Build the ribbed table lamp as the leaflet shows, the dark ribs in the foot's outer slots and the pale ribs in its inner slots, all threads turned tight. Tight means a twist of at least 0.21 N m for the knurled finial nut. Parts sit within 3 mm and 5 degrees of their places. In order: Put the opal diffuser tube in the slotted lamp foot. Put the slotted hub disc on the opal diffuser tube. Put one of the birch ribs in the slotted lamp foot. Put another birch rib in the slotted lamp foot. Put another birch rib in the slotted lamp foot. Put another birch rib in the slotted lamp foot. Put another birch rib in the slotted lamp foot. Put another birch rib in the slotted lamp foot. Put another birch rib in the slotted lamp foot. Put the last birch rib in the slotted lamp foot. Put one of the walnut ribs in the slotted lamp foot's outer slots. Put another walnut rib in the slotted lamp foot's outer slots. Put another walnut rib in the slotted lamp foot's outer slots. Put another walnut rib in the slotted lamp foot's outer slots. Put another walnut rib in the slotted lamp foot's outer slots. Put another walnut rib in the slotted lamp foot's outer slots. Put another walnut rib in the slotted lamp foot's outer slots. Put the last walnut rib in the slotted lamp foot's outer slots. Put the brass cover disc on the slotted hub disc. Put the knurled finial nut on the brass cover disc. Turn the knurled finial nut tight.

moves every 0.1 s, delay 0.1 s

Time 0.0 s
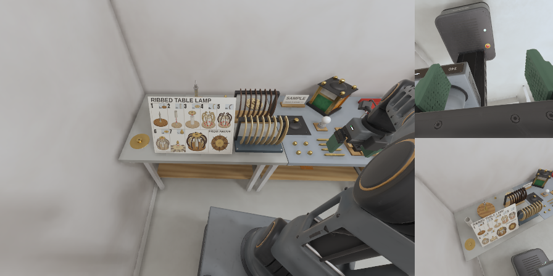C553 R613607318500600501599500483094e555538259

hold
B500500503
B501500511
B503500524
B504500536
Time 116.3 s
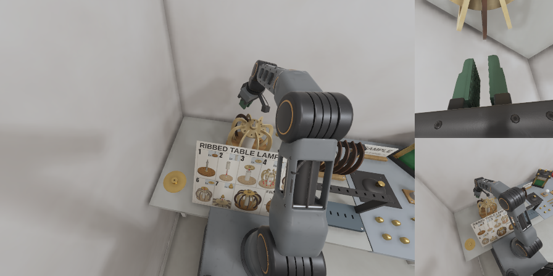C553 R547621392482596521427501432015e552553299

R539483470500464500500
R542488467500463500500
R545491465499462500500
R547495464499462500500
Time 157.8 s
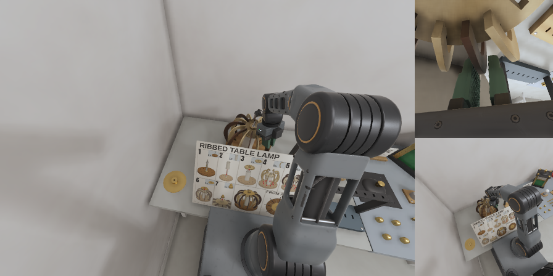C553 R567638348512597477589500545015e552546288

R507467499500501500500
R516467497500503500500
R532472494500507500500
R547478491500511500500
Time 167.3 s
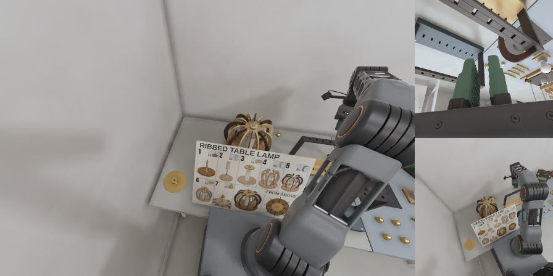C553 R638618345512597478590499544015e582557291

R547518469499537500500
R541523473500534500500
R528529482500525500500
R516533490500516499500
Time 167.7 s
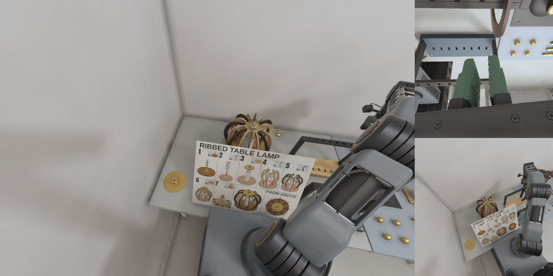C553 R657627332498597474600500492015e595568291

R506534496500508499500
R501531499
R500525500
R500517501
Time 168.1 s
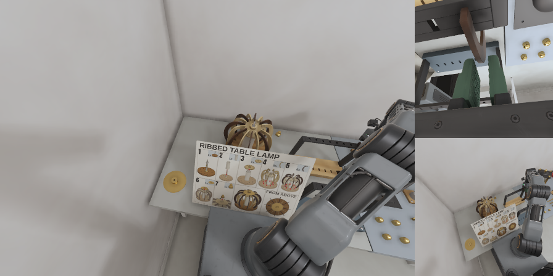C553 R660641331495597474598500481015e598572292

R500508500
hold
hold
hold
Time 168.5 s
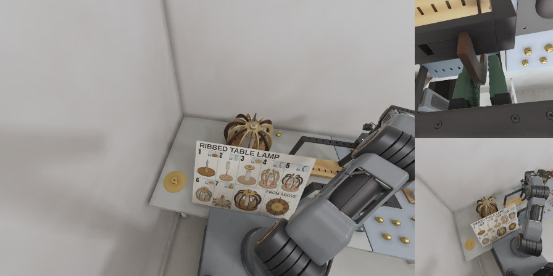C553 R660644331496597474598499481015e599573292

R500500501500500500485
hold
hold
hold
hold
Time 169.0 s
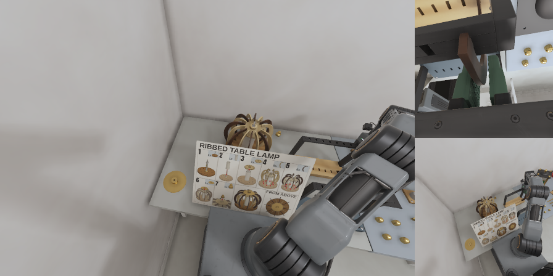C553 R660644331496597474598499481008e599573293

hold
R500498500
R500490499
R499480500
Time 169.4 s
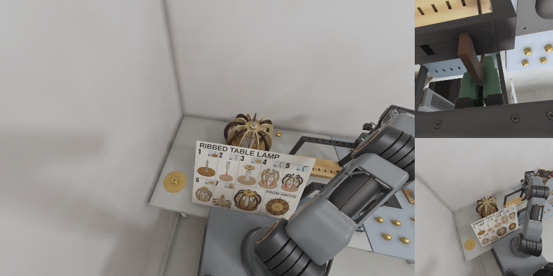C553 R660643331496597474598499481005e598573292

R494472501500497500500
R486469504500493500500
R472472507500485500500
R459478510500477500500
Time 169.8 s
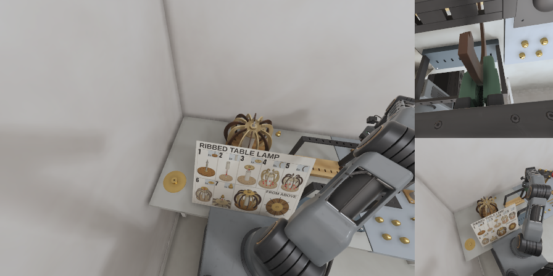C553 R656631332498597474599499489005e592564290

R449484513500471500500
R446490514499467500500
R445495515499465501500
R445498517500464501500
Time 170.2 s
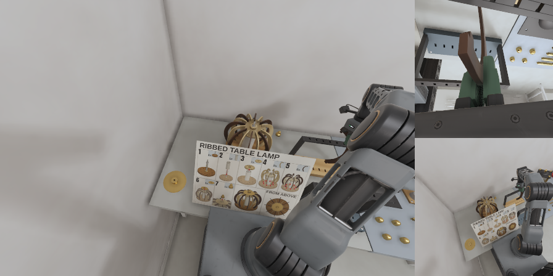C553 R634626338511596476594499535005e575551287

R444499519500465500500
R445499522500467500500
R447501525500471501500
R448503527500475501500
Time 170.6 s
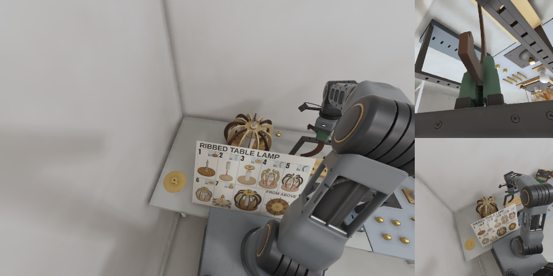C553 R612625345521596483568499573005e565546284

R449507529500479500500
R452512530500482500500
R460519527500487501500
R470524521501491501500
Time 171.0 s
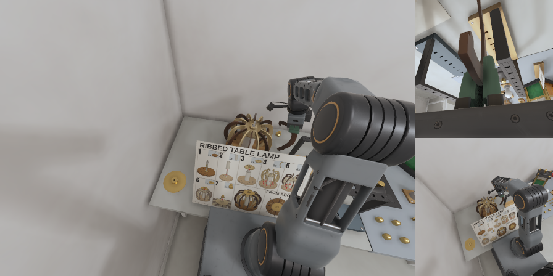C553 R590628357526596490540499592005e557547288

R482523512
R492518505500499500500
R499510502
hold
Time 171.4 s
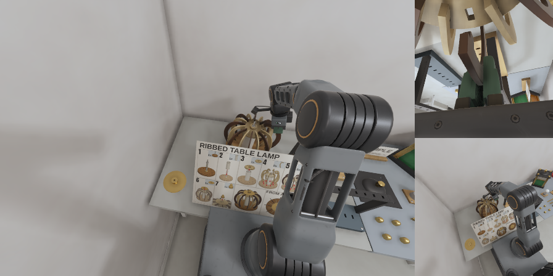C553 R580637363526596492532499595005e555550293

hold
hold
hold
R499504500
R499508500
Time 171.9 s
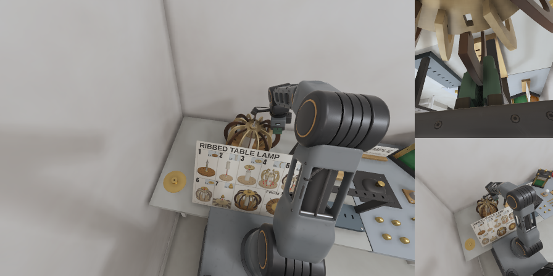C553 R580638364526596492532499595005e555550294

R499510501
R500509501
R500509500
R500508500
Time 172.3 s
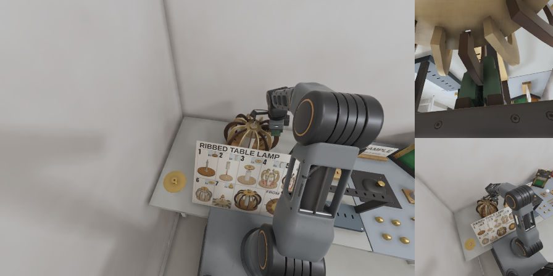C553 R580643364526596492532499595005e555552296

R500506500
hold
hold
hold
R500501500500500500510
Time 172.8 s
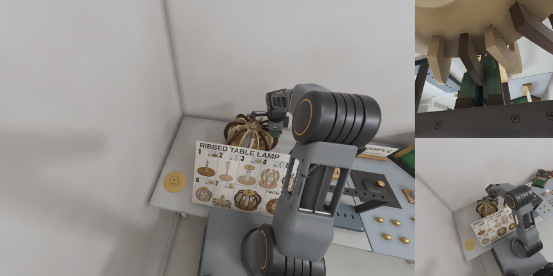C553 R580644364526596492532499595005e555552297

hold
hold
hold
hold
hold
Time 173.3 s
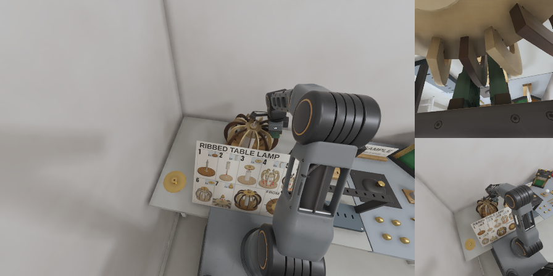C553 R580644364526596492532499595015e555552297

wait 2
R500494500
R500486500
R500478500
R499473500500500500535
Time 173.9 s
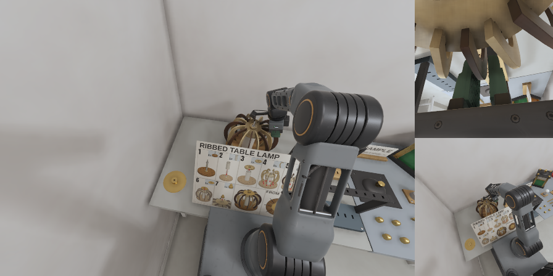C553 R580640364526596492532499595015e555550294

R493471499501501502500
R485471499501502503500
R470476498501506503500
R456483497501510504500
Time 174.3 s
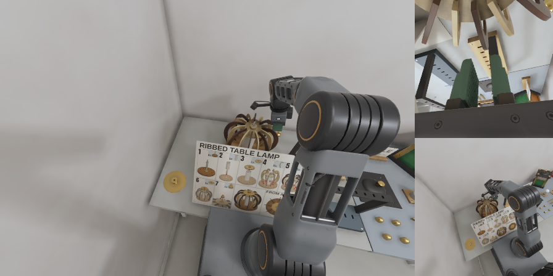C553 R575628364523597493534498594028e552547289

R446492495501513504500
R441500494501516503500
R439505494501517502500
R439508494501516502500
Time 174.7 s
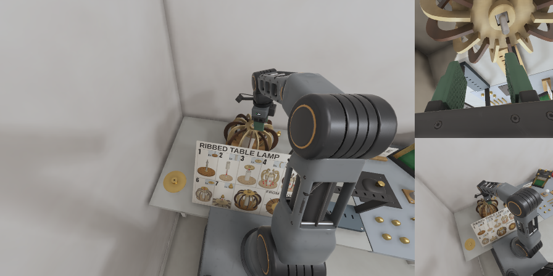C553 R551625361517598491553499585050e545546287

R440510493501516502500
R440512492501516502500
R441513490501515502500
R441514489502513502500
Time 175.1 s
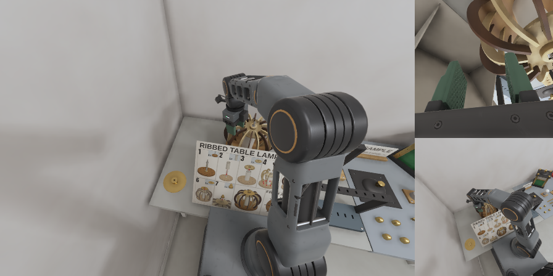C553 R528629359512599489570499572050e539547288

R442517487502511502500
R443519485501509502500
R446522482501506502500
R449524479502502502500
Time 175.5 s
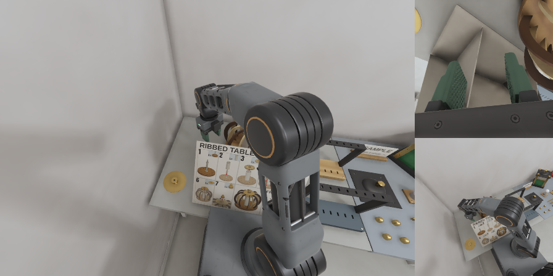C553 R499637352508599490581499558050e528550289

R452527475502498502500
R455530472502494503500
R460534470503491503500
R464537468503489503500
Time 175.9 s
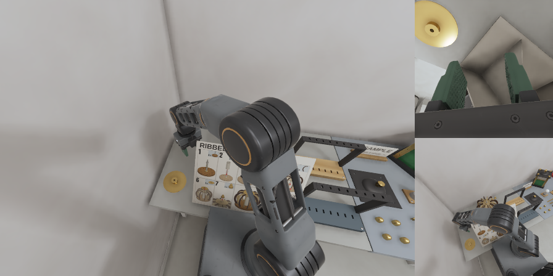C553 R479649341506600493578500562050e518553288

R467542470503489503500
R471545473503490504500
R477545478503492504500
R483541485503495503500
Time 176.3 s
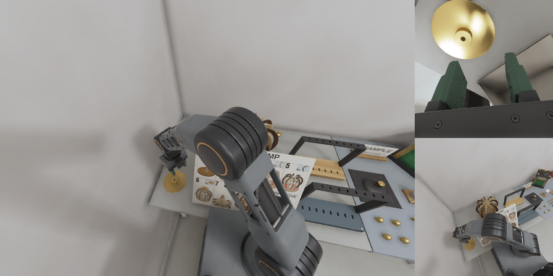C553 R465667328502600498568500573050e507559288

R491532492501497502500
R496521496
R499510499
R500503500501500501500
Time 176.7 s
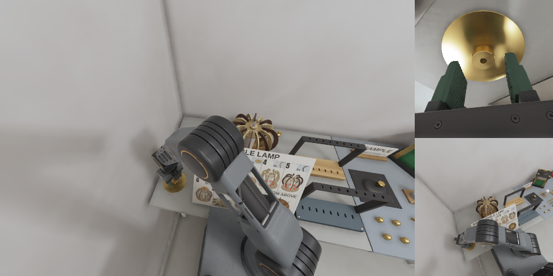C553 R461679325500600500565500576050e502564290

hold
hold
R500504500
R500508500
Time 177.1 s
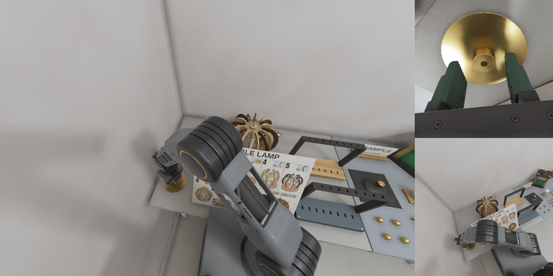C553 R461679325499600501565500576050e502564290

R501512500
R501513500
R500508500
hold
